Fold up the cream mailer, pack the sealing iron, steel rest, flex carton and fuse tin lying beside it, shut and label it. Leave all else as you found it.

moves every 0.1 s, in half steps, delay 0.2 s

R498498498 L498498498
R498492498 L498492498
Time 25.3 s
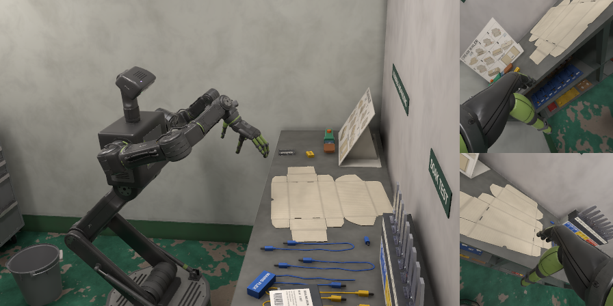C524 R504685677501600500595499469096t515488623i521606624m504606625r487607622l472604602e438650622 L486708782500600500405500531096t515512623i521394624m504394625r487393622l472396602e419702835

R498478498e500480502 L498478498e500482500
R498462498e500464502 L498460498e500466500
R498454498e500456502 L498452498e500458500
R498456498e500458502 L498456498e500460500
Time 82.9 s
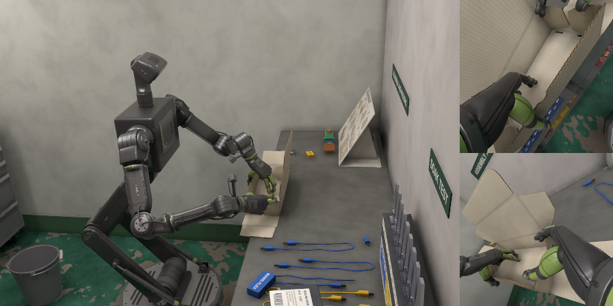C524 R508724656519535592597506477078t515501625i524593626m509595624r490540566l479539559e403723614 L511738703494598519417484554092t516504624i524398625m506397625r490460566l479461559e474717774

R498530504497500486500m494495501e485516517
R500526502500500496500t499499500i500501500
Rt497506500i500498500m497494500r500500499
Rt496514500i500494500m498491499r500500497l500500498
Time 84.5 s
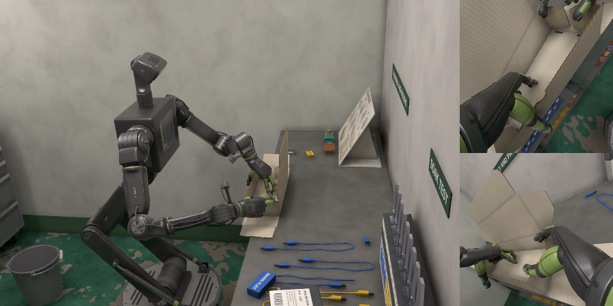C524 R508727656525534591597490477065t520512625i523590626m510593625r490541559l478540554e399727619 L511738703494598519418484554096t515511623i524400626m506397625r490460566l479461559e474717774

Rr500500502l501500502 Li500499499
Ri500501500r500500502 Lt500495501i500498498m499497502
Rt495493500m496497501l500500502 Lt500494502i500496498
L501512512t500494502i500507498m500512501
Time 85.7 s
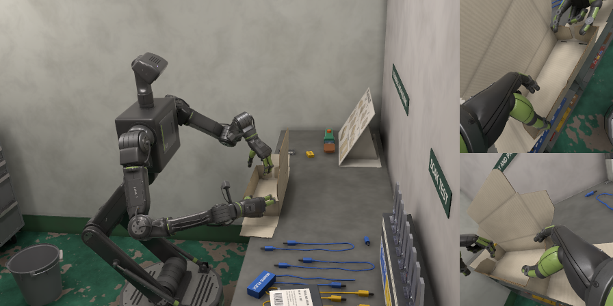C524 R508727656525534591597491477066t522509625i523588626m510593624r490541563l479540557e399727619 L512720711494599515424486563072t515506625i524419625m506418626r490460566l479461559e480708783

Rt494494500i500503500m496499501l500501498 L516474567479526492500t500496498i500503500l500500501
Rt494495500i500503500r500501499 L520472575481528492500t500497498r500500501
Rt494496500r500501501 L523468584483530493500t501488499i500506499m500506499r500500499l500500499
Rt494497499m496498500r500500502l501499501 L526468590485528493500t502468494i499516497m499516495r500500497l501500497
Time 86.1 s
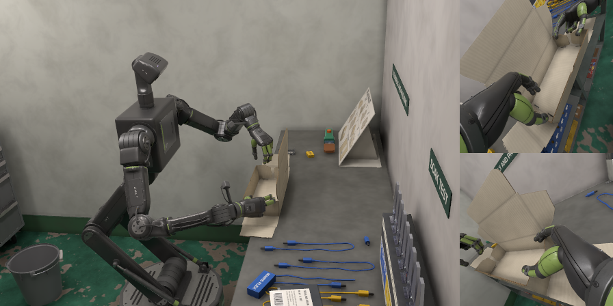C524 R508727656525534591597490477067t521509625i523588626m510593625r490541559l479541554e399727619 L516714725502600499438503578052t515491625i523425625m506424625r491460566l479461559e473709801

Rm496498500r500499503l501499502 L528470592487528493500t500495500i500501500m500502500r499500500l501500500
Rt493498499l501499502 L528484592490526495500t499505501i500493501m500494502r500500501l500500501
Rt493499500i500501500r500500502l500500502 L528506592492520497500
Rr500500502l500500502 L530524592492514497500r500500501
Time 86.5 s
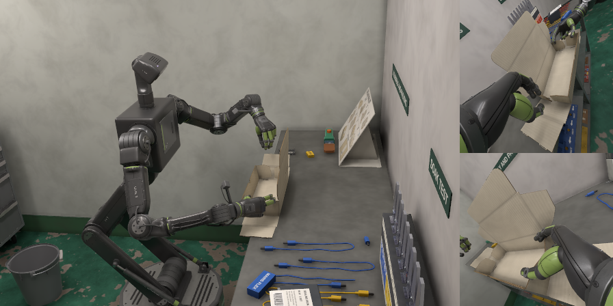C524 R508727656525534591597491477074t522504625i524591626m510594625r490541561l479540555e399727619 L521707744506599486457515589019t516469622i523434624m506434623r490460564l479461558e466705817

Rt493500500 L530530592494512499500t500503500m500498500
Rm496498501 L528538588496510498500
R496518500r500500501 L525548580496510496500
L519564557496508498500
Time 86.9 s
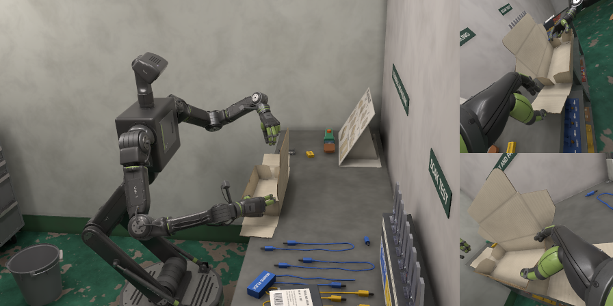C524 R508727656524534591597491477076t522502625i524591626m510595625r490541564l478540557e399727619 L528712767506597478470523593043t515482624i523424625m506424626r490460566l478461559e459703825

Rm496496500 L508582525
Rt493503500i500499500m496495500 L502572504
Rt493504500r500500498l500500499 L500536498
hold
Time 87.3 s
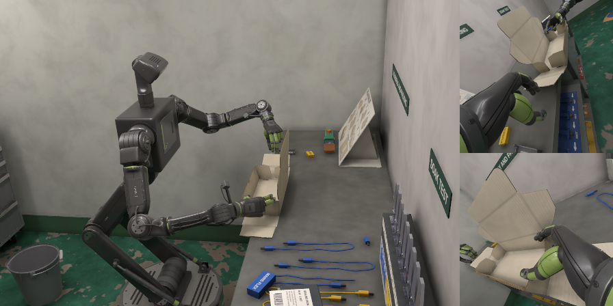C524 R507727656524534591597491477077t522501624i524591626m510596625r490541564l478540558e398727619 L531727777506597475474526593044t515483624i523424625m506423626r490460566l478461559e456706826

Rt493502501
Ri500501500
Rt493500500l501500500
Rt493502500r500500501
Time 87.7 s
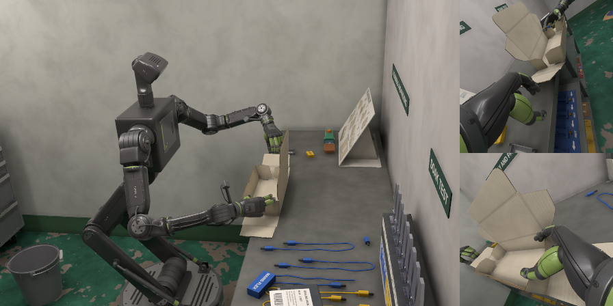C524 R507727656524534591597491477075t522502625i524591626m510595625r490541562l478540557e398727619 L531730777506597475474526593044t515483624i523424625m506423626r490460566l478461559e455708826

Rt493507500i500497500m496493501r500500499l501500499 L498496496
Rt494511500i500495500m496491500r500501497l500500498 L497494494
Rt493509500i500497500m496492500r500500497
Rt493503500m496495500r500500497l500501498
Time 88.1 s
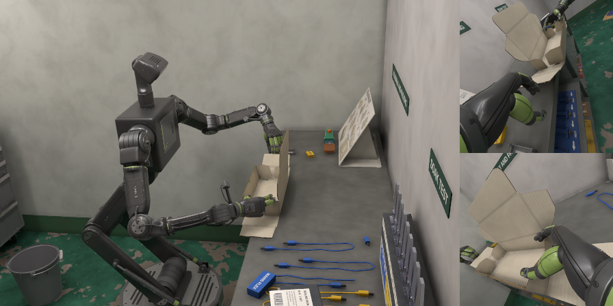C524 R507727656524534591597491477073t522504625i524590626m510594625r490541562l479540556e398727619 L531729777506597475474526593044t515483624i523424625m506423626r490460566l478461559e454707826

Rt493498500i500502500m496497501r500501498l501501498
Rt493496500i500503500m496498501l500501499
R500518502t493496500i500503500r500501501
R504518500r500500502l500499502
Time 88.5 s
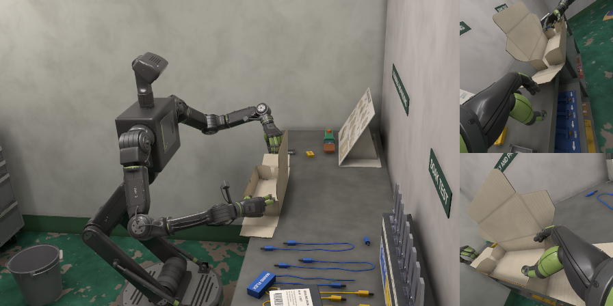C524 R507727656525534591597491477069t522507625i524589626m510593625r490541559l479541553e398727619 L531729777506597475474526593044t515483624i523424625m506423626r490460566l478461559e454707826

Rt493498499m496498500r500499503
Rr500499503l501499503
Rt494503500m496496500r500500501l501500501
Rt494502500m496496500
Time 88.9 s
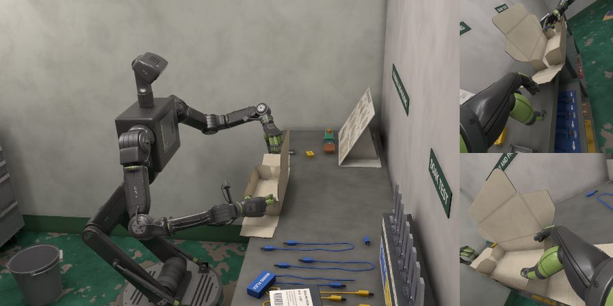C524 R508727656525534591597491477075t521503625i524591626m510594625r490541561l478540555e399727619 L531729777506597475474526593044t515483624i523424625m506423626r490460566l478461559e454707826

Rt494501500m496497500
R502518500i500501500m496497501
R504518500t493500500r500499501l500500501
R504518500m496497501
Rt494500500r500499502
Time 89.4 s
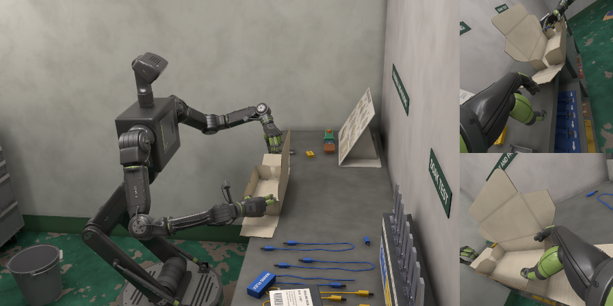C524 R508727656525534591597491477075t522502624i524591626m510595624r490541562l479540556e399727619 L531729777506597475474526593044t515483624i523424625m506423626r490460566l478461559e454707826

Rt494502500l500500501
Rt494504500i500499499m496495500
Rt494506501i500498500r499501498l500500499
R498522500500500502500t494504501i500499500l500500498
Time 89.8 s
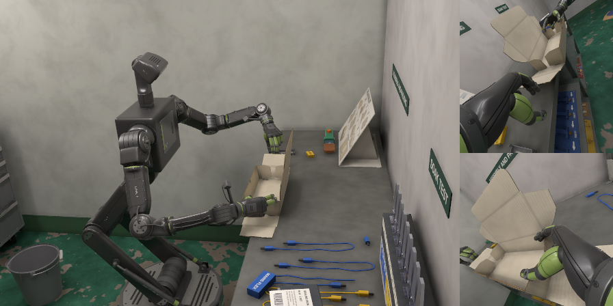C524 R509727656525534591597490477078t521501624i524592626m511596625r491540564l479540557e400727619 L531729777506597475474526593044t515483624i523424625m506423626r490460566l478461559e454707826

R498528502500500500500t494502500
R501528506498498500500i500501500m495497501r500500499
R501526512t492499500
R501526516500498504500r500500501l501500501
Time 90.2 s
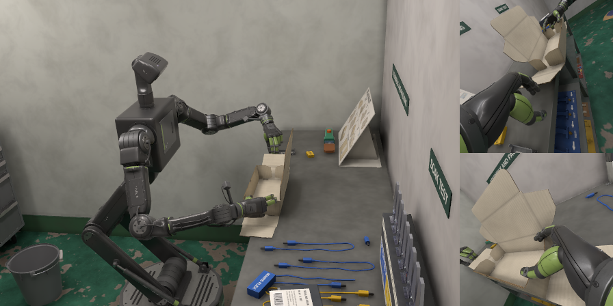C524 R509727656526533591597488477073t524504625i524590626m511595624r490541562l478540556e400728620 L531729777506597475474526593044t515483624i523424625m506423626r490460566l478461559e454707826

R502526518i500501500
Rr500500502
R499524508t490506500i500498500m495492501
Rt490511500i499495500m495490500r500500498l500500499
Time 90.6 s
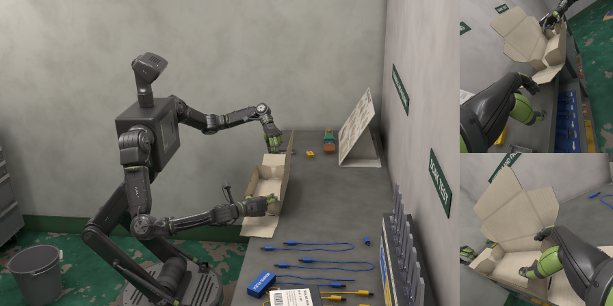C524 R510728658526534591597487477076t526502625i524591626m511597625r490541562l479540556e400728621 L531729777506597475474526593044t515483624i523424625m506423626r490460566l478461559e454707826

Rt491517499i499493500m495487500l500500498
Rt491509500i500496500m495490500r500500497
Rt491502500i500500501m495494501r500500497l501501498
Rt492495500i500503500m496497501l500501498
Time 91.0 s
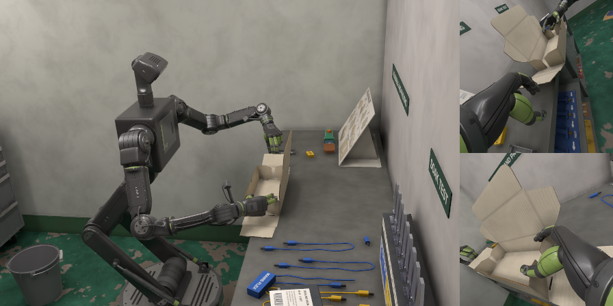C524 R510728658525534591597487478068t525508625i523588626m511595624r490541562l479540556e400728621 L531729777506597475474526593044t515483624i523424625m506423626r490460566l478461559e454707826

Rt491493500i500504500m496498501r500501497l500501498
Rt491493500m496498501r500501499
Rt491493500i500503500m495498501r500501500l501500500
Rr500500502l501499502
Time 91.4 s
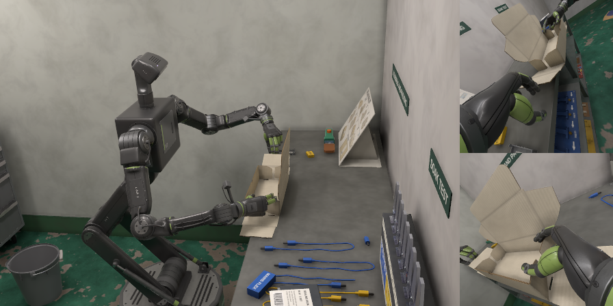C524 R510728659526534591597487478063t524512625i523588626m511593625r490541559l478541553e400729621 L531729777506597475474526593044t515483624i523424625m506423626r490460566l478461559e454707826

Rm495497500r500500503
Rt491497499i500501499l500499503 L501504492
Rm496497500r500500502 L500514480500502500500
Rt490497500i500501500r500499502 L499506468500504498500
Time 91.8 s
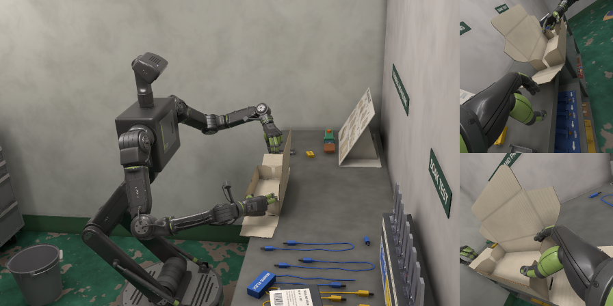C524 R510728659526534591597487478071t524506625i523590626m511595625r490541560l479540554e401728621 L531729777506597475474526593044t515483624i523424625m506423626r490460566l478461559e454707826

Rr500499502l500500501 L494476458500506500500i501496501
R496526502t490498500i500501500l500500501 L492456449500512502500i502491501
Rt490501500r500500501 L491456441502522502500i503489501
Rt490505500i500498500m495493501 L490462435502528502500i503488501
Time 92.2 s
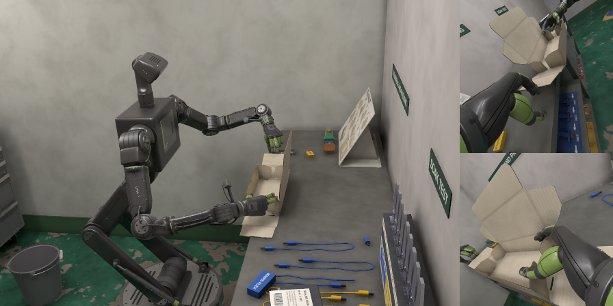C524 R510728659525534591597488478076t525503625i524591626m511596625r490541563l478540556e401728621 L531727773507596474476527593039t515483624i522432624m506425625r490460566l478461559e456708824

Rt490507500i500496500m495492501r500501498l501500498 L490472431502530502500i504487502m501496501
Rt490505500i500497500r500500497 L490482427504532502500i504487501
R498526502t490501500i500500501m496494501l501501498 L489494423506532503500i504488501m501496501
Rt490498500i500502500r500501498l500501498 L487504423506530503500m501498501
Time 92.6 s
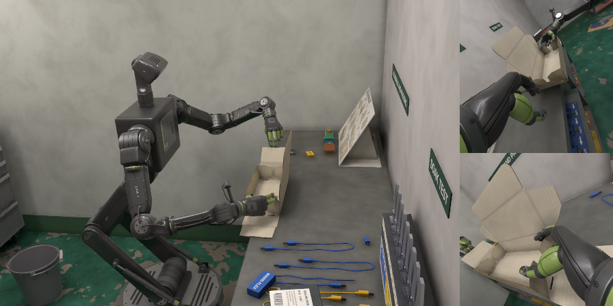C524 R510728659525534590597487478071t525506625i524590626m511596625r490541563l478540557e400728621 L530715762504596472492528596041t515483624i523427625m506425625r490460566l478461559e465705819

Rt490496500m496496501l500500499 L488512425508530503500m501501501
Rr499500500l500500501 L494506434500524502500i498504500m501502501
Rt489496500i500502500r500499502l500499502 L496508452486516503500i497507499m501502500
Rm495496500 L495518464480510504500i498507499
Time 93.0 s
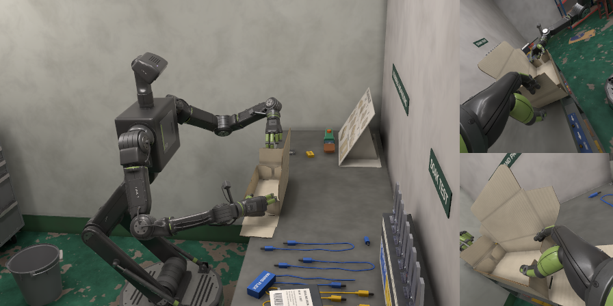C524 R509728659526534591597487477070t526508625i524590626m511595625r490541560l479541554e400729621 L527713748498596472510528596049t515483624i527416626m506421625r490460566l478461559e474704808

Rr500500502l500499502 L493520468482506504500i499504500m500501500
Rt489501500i500499500 L493520466488502503500
Rt490506500i500497500m495493501r500500499l501500499 L493522464
Rt490507500i500496500m495492501r500500497l501501498 L493526464i500499500m499499500
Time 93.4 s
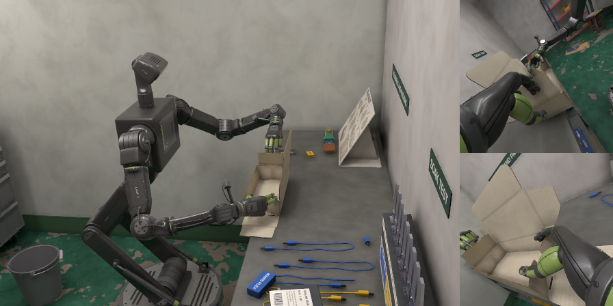C524 R510728659526534591597487477074t526504625i524592626m511596625r490541562l478539556e400729621 L526716737492592462520539590044t515483624i524423625m507424626r490460566l478461559e474707802

Rt490505500m495493501 L495530468i500498500
Rt490501500i499500500m495494501r500500497l500501498 L496532478504500500500
Rt489498500i500502500m495495501r500501498 L499534488508500497500
Rt489497500i500503500m495496501r500501499 L499532494516500497500m500497500
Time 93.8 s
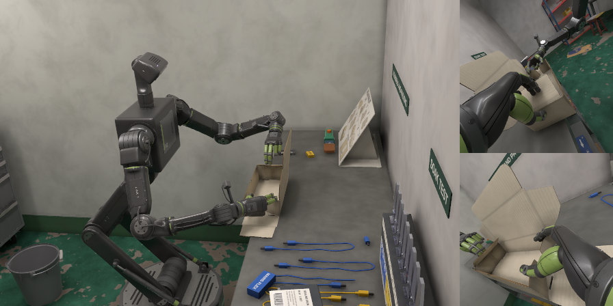C524 R509728659525534591597487478068t526508625i524588626m511595625r490541560l479540555e400728621 L524721730491591460520541589043t515483624i524424625m506426625r490460566l478461559e473711798

Rt489496500r500500501l500500501 L499524492526500494500
Ri500502500r500500502 L499518490532500493500
R496524504t489497499m495496500r500499503l500499502 L499516490534500493500
Rt489499500l501499502 L499516490536500493500m500500501
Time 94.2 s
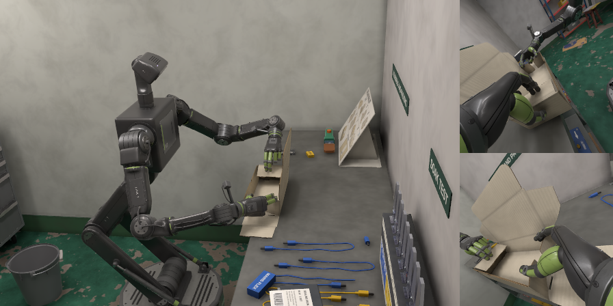C524 R509728659526534591597487478071t526506625i524590626m511596625r490541559l478541554e400729621 L524728728494596471521530593045t515483624i524424625m506423625r490460566l478461559e474711797

Rt490503500i500498500m495493500l501500501 L499516490535500491500
Rt489501500i500499500m495494501r499501499l500501499 L499512492528500494500m500501501
Rt489500500m495495501 L500506496514500497500
Rt489498500i500501500m495496501 Lm500502500
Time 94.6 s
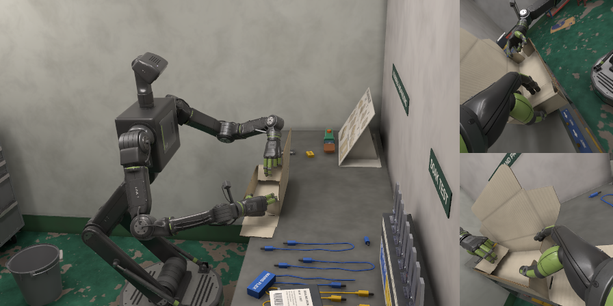C524 R509728659525534591597487478072t526506625i524591626m511595624r490540562l479540556e400728621 L524731727499600497522503598045t515483624i524424625m506422626r490460566l478461559e477707794

Rt489497500r500500501l501499501
Ri500502500m495496501 L500502500500500500500t500499500
Rt489497500r500499502l501499502 Lt500495500i500505500
Rt489501500i500499500m495495501l500500501 Lt500499500
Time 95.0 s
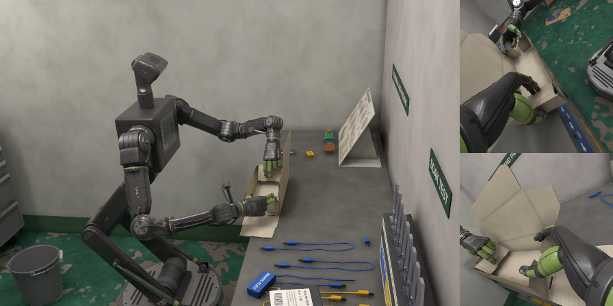C524 R509728659525534591597487478072t526506625i524590626m511595625r490541561l478540555e400728621 L524732727501600503522497597045t515483624i524424625m506422626r490460566l478461559e478706793

Rt490505500i500497500m495493500r500500499l500500499 Li500501500
Rt490510500i499495500m495490500r500500497l500500498 Lt501494499i500501500m500504499r500500499l501500499
Rt490509500l501501498 Lt501492499i500502500r500500497l501500498
Rt490503500i500499500m495493501r500501497l501501498 Lt501491499i500503499m500504499l501500497
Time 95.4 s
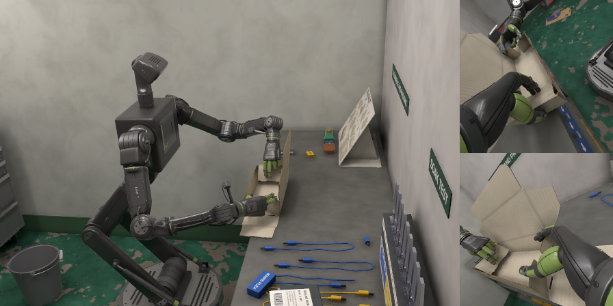C524 R509728659525534591597487478072t526506625i524590626m511595625r490541562l479540556e400728621 L524732727501600503522497597044t515483624i524425626m506423626r490460566l478461559e478707793

Rt490497500i500502500m495496501l501501498 L502502498t501491499i499504499m500504499r500500497
Rt491494500i500503500l500501498 L502502500t501490499i499505499m500505499r500500497l500500498
Rt490493500i500503500m495497501 L502500502t501489498m500505499r500500497l500500498
Rt490494499r500500501l500499501 L502502504t501488498i500504500m500505499l500500498
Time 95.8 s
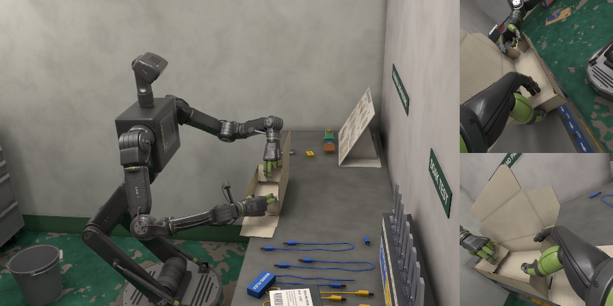C524 R509728659526534590597487478063t525513625i523587626m511593625r490541559l479541554e400729621 L524732727501600503522497597040t515481624i524426625m506425625r490460563l479461557e478707793

Rt490495499i500502499m495497500r500500502l500499502 L502502504t500487498i500505500m500506499r500499498l501499498
Rt490496499r500500503l500499503 L500502504t500487498i500506499m500506499r500499498l501499498
Rr500500503 L500502504t500487498i499507499m500506499r500499498l500499498
Rt490497500l501499502 L502502504i499507499m500506499r500499498
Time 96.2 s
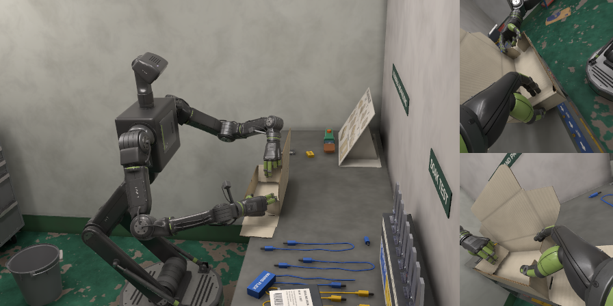C524 R509728659526534591597487478070t525507625i523590626m511595625r490541559l478540554e400729621 L524733728501600503522497598033t515477624i523429625m506428625r490460560l479461554e478707794

Rt490496500r500499502 L502502504t501489498i500507499m500506499r500499498l500499498
Ri500501501m495497501l501500502 L502502504t501489498m500506499
Rr500500502 L503502506t501489498i500507499r499499499l500499499
Ri500501500r500500501l500500501 L503502506i499507498m500505498r499499499
